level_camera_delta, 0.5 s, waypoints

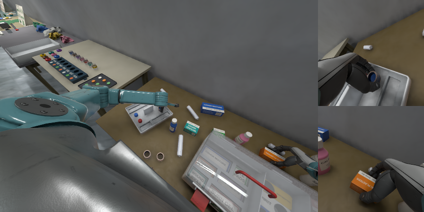R 571 561 143, -23 95 21, 67 0 74, 60, tips 15 9 124, 21 84 125, 4 85 125. L 15 570 456, -1 100 0, 8 0 -100, 30, tips 15 -22 124, 21 -67 125, 4 -68 126. Base. Camera 593, 0 77 64, 100 0 0

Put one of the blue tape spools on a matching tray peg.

R500500500500500500482t500509500i500490500m500490500 L501500500500500500506t500504500i500497500m500496500 B500500500
